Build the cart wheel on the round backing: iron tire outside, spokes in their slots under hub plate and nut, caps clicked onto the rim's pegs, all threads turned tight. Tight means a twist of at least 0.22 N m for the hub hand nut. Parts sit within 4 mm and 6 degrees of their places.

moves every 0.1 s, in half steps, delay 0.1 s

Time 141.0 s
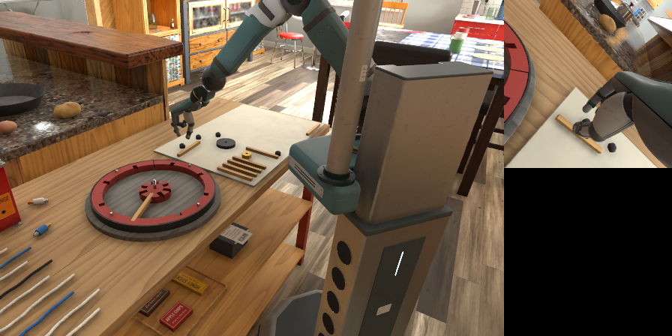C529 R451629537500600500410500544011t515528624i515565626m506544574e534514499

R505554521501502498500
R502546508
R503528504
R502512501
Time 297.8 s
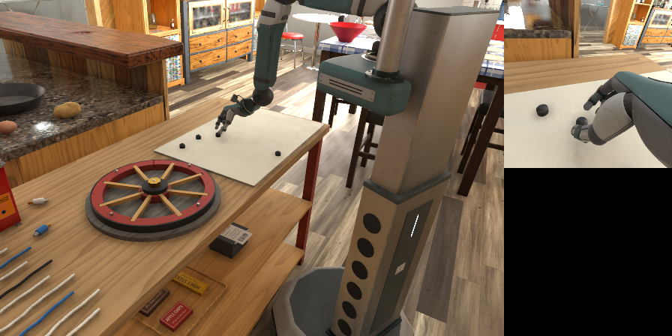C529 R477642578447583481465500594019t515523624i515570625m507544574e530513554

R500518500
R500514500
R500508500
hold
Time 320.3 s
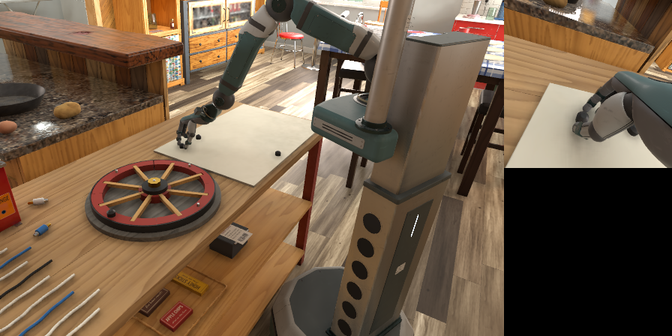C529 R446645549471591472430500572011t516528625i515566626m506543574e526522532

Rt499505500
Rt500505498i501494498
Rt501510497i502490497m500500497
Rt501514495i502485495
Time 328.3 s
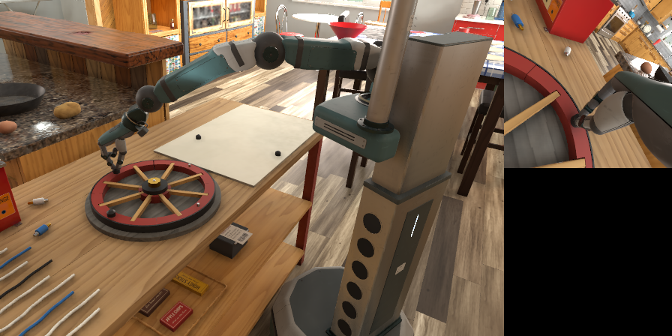C529 R406636488497600500400497492000t515538625i517552625m506543572e516550501

hold
hold
R504568500
R504572500
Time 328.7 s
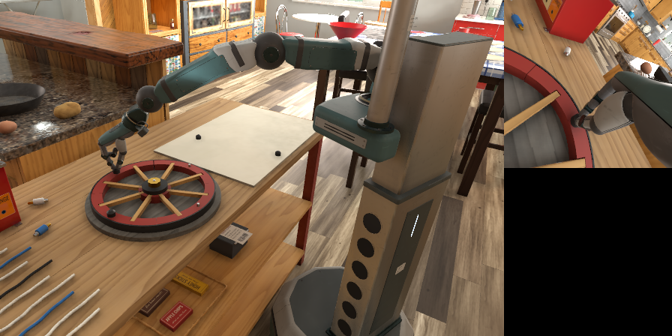C529 R406636488497600500400497492000t515538625i517552625m506543572e516550501

R491510500501500498500
hold
R489512499i501495498
R500516500t501512497i500498499
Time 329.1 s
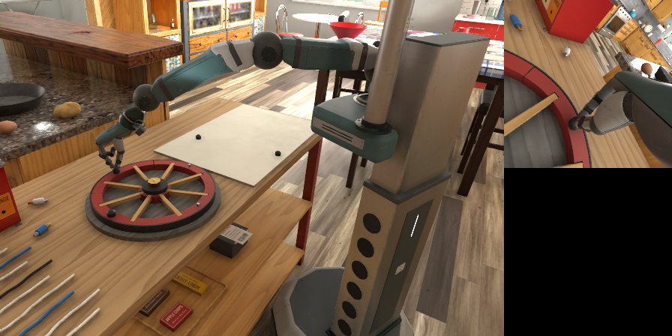C529 R405635488498600500400498491000t515537625i517549624m506543572e516550501

Rt501510497
hold
R502508501
R508498502499502497500
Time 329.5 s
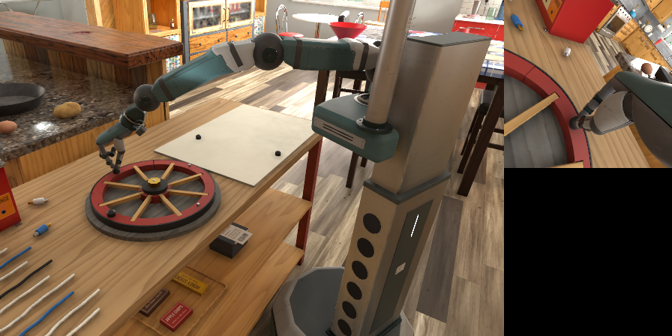C529 R405635488498600500400498491000t515537625i517549624m506543572e516550501

R507482504t501506498i500501500
R508466507t501495499i499510501m500500501
R521466529500504500500t500485500i498518501m500500502
R537482561500508500500t500484500i498518501
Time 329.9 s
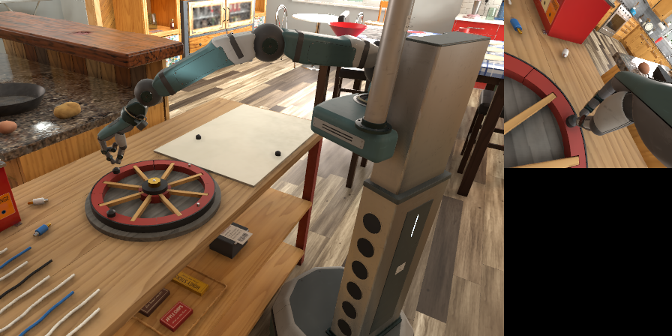C529 R407631489499600500400499492000t515538624i517555625m506543572e516544502

R554496589500514500500m500500502
R566500604500516500500
R572500611501518498500i500502500
R571500613501518498500
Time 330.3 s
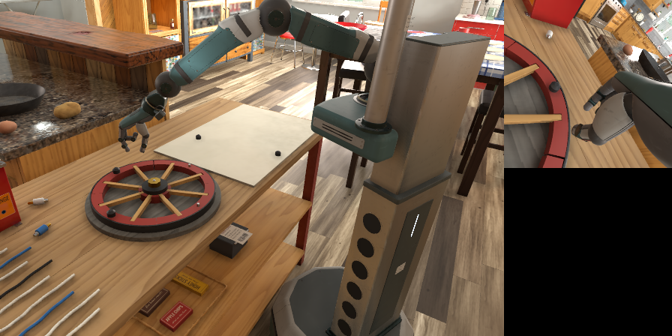C529 R419630508499600500400499502018t515524624i515570626m506543574e520528509

R570500615501518498500
R570500615501520498500
R570500615501520498500
R570502615500522500500
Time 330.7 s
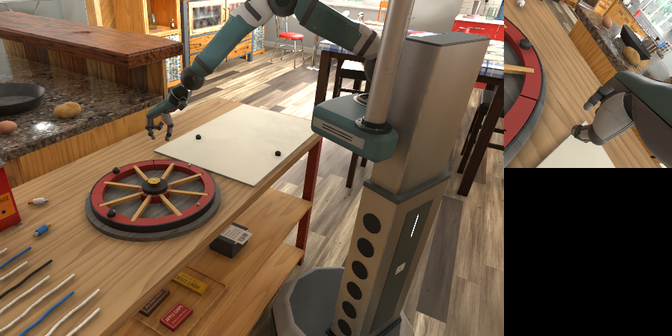C529 R434629531499600500401499516019t515523624i515571626m506543574e526517519

R570502615500522500500
R571500616501522498500
R571500613501522498500
R570504611501522498500
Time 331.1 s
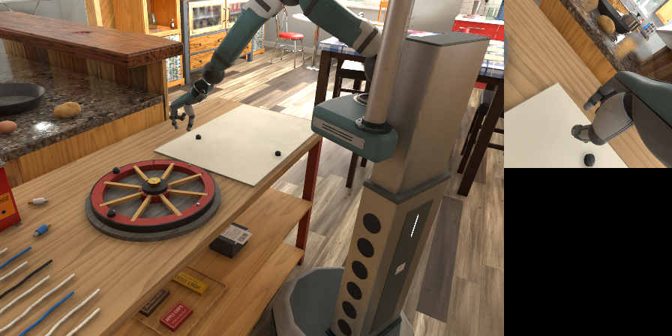C529 R448629554499600500405499532019t515523624i515571626m506543574e532511530

R553522588500518500500
R532546554500510500500
R514554524501504498500
R504546509
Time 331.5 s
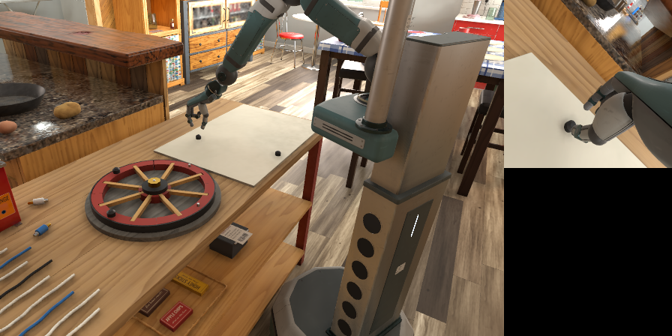C529 R458636569499600500409499542019t515523624i515571626m506543574e534512538

R501526503
R502510501
hold
hold
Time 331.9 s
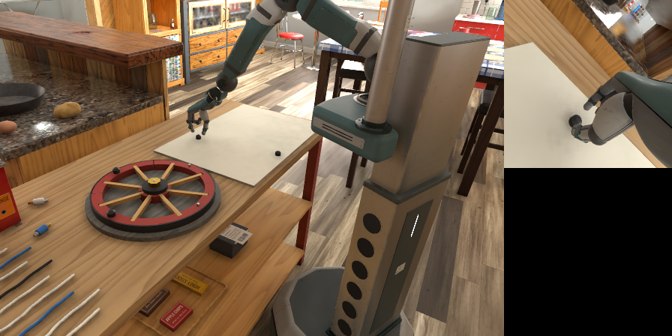C529 R458641570500600500409500542019t515523624i515571626m506543574e532516540

R500514500
R502524501
R502524501
R500518500
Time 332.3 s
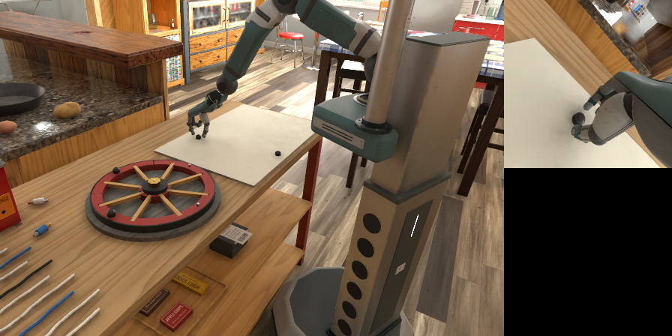C529 R458644570500600500409500542019t515523624i515571626m506543574e531518540

R500510500
hold
Rt500505500i500495500
hold
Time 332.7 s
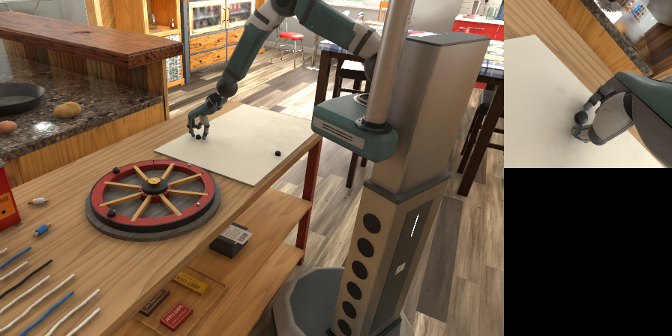C529 R458645570500600500409500542018t515523624i515570625m506543574e531520541

Ri500494500
Rt500503501i500494500
Rt500503501i500494500
Rt500504500i500493500
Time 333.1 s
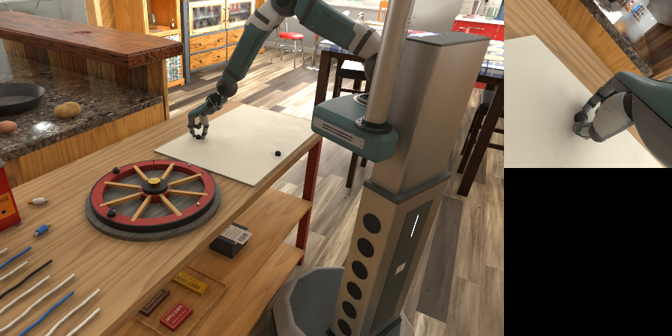C529 R458645570499600500409499542011t515528625i515565626m506543574e531520541

Rt500506500i501493500
Rt500504499i501495499
Rt501510497i502490496m500500498
Rt501515495i502485494m500500497
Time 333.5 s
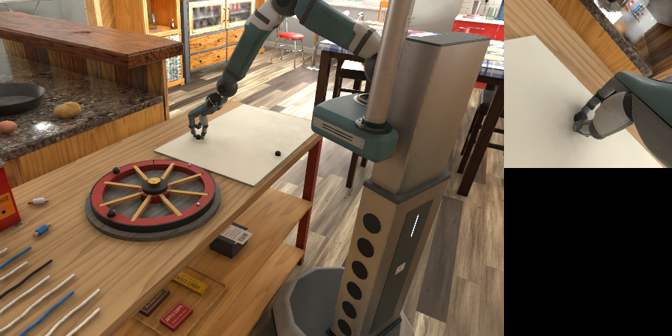C529 R458645570499600500409499542008t515530625i515562626m506543574e531520541

Rt502517494i503483493
Rt501517494m500500497
R500502500i503484495m500500497
Rt501517495m500500497
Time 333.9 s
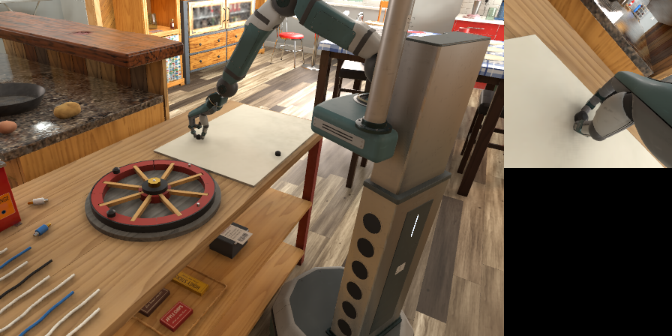C529 R458645570500600500409500542006t515531624i516560625m506544570e531520541

hold
R500498500t502517495m500500497
R500484500
R500464500
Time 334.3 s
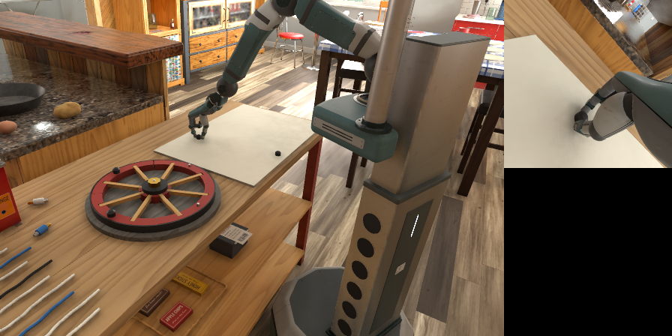C529 R458645570500600500409500542006t515531624i516561626m506544568e531520541

R500438500m500500497
R500424491500498500500
R501430455500492500500
R503448415500486500500m500501498
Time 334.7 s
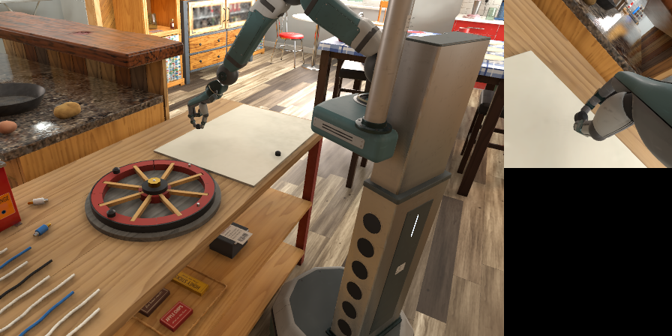C529 R458632568499600500409499541006t515531624i516561626m506544565e535512538

R503472390500482500500
R502490378500478500500
R502500374498476499500
R503502372498476499500
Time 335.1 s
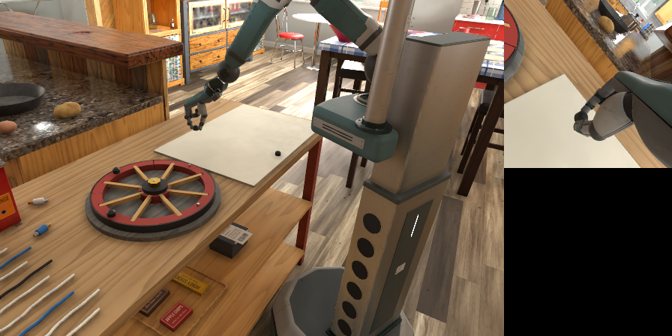C529 R459627546499600501404499527007t515531624i516561626m506545563e537503528

R503502372498476499500
R503500372500476500500
R502498374500476500500
R504502379498478499500
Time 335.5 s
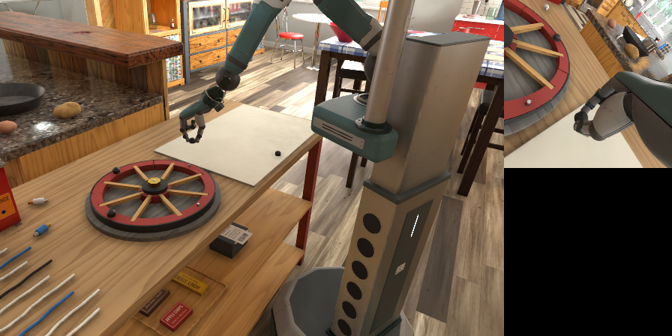C529 R460627520499600500401499510007t515531624i516561626m506545563e537501517

R503518406498482499500t503517495
R501534439500488500500
R500538470
R500532487
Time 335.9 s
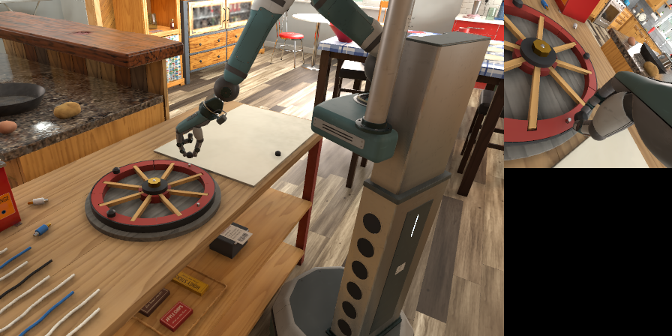C529 R460632503500600500400500498007t516531624i516561626m506545563e535503508

R500520496
R501510498
R500502500499500502500
hold
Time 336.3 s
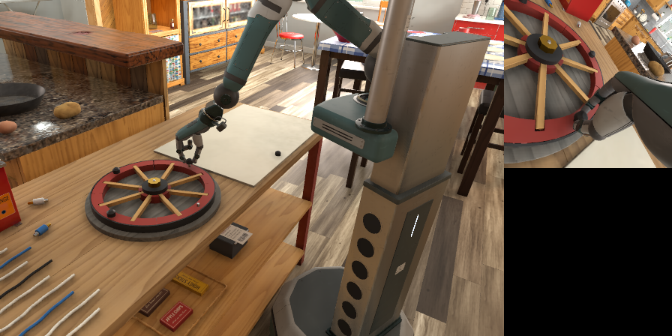C529 R460636502500600500400500498007t516531624i516561626m506545563e532506507

hold
R499502502499500497500
R499504502500500496500
R501508503
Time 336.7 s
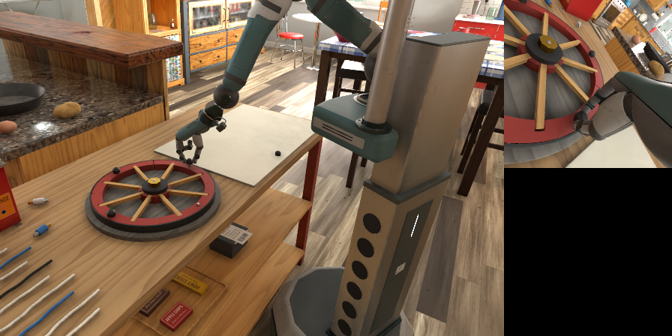C529 R460636502500600500400500499007t516531624i516561626m506545563e532506507

R501510503
R500510500
R500508500
R500504500
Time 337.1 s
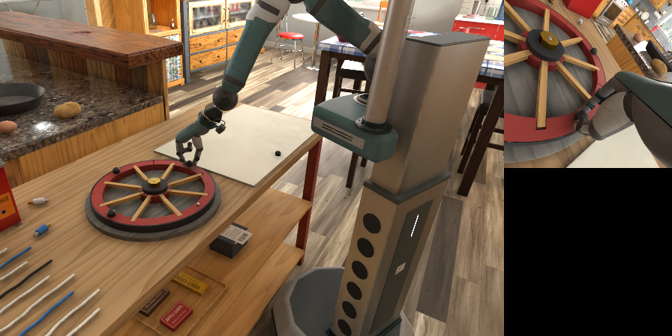C529 R460638502501600500400501499007t516531624i516561626m506545563e531508507

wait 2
R500500500t501508498i501491497
Rt500501500i500499500
Rt500498500i500502500
Rt500496500i500504500
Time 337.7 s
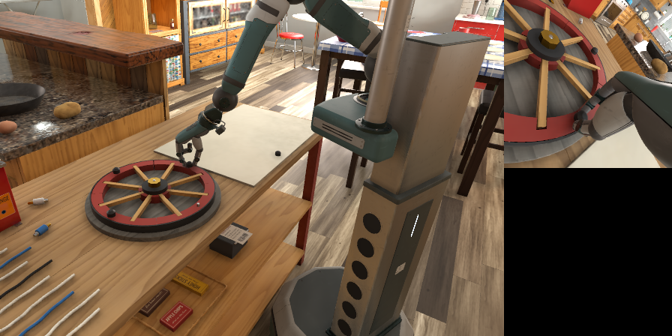C529 R460638502501600500400501499008t517530625i516562626m506545563e531508507

Rt500494499i500507499m500500502
Rt499495499i499506499m500497504
Rt499499500i499503500m500498508
Rm500499507
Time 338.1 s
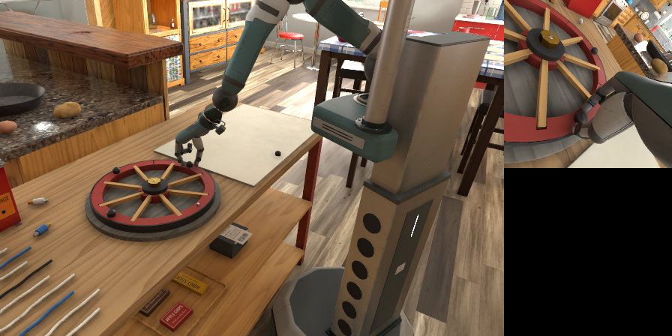C529 R460638502501600500400501499016t516525624i516568625m506544565e531508507

Rm500501506
Rm500500502
Rm500500502
Rm500501502
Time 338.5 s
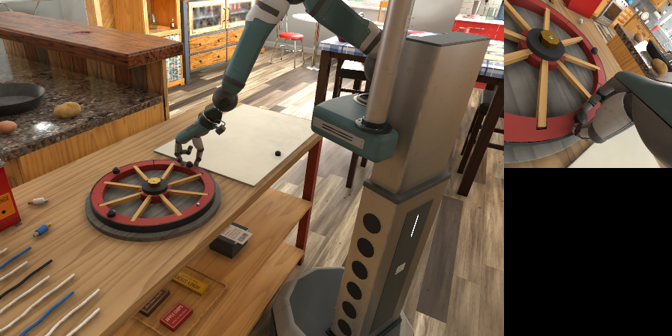C529 R460638502501600500400501499015t516526624i515569626m506543573e531508507

hold
R502494501
R502486501
R500480500t500505500i500493500
R501478498499500502500
R501484498t499505500i500493500
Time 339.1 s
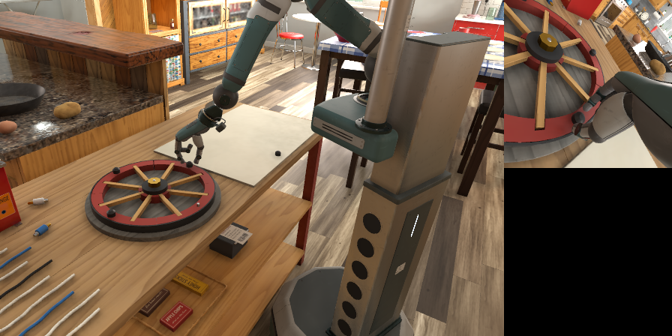C529 R460636502501600500400501499014t516527624i515567626m506544574e532506507

Rt499504500i500493500
R502498501t500504500i501493500
Rt500505500i501492500
R502504501t500505500i501492499
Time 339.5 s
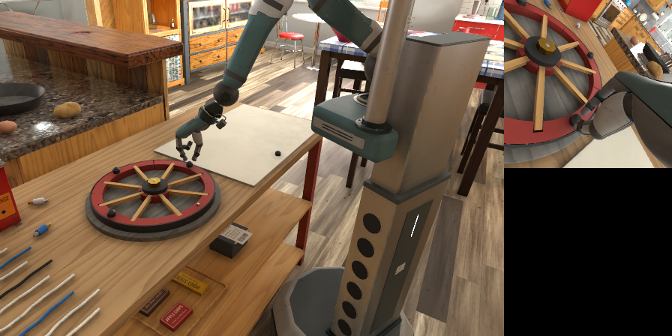C529 R460634502500600500400500499003t515532625i516558626m506544574e533505507

R500514500t500505500
R500522500t500505500
R500524500t500505500
R504530500t500507498i501493498
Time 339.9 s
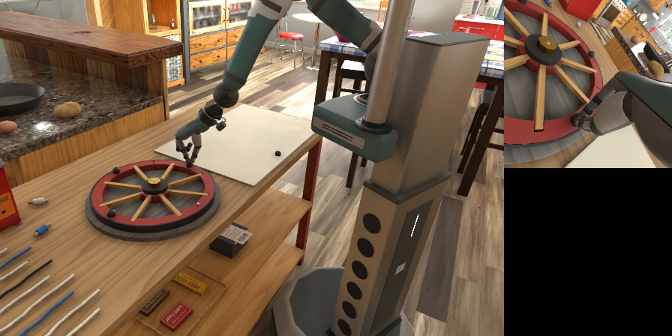C529 R460635502500600500400500499000t515537625i517550625m506544574e532506507

R504538500m500500498
R504544500t501507497
R506550501m500500498
R507552499
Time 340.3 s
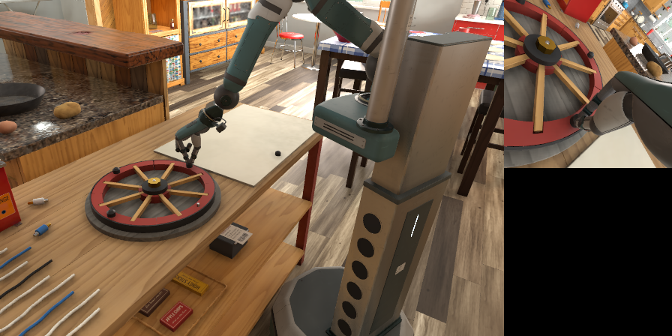C529 R459636502498600500400498499000t515536625i517549625m506544573e531507507

hold
hold
R509516500
R509484500
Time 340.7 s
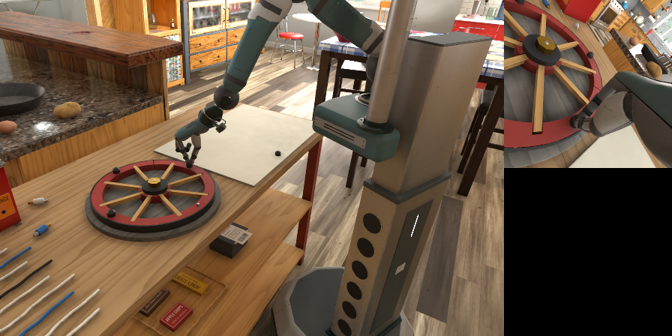C529 R459636502498600500400498499000t515536625i517548625m506544572e531508507

R504480500m500500499
Rt500507498
Rt500508498i501493498m500500499
Rt501509497i502492497m500500499
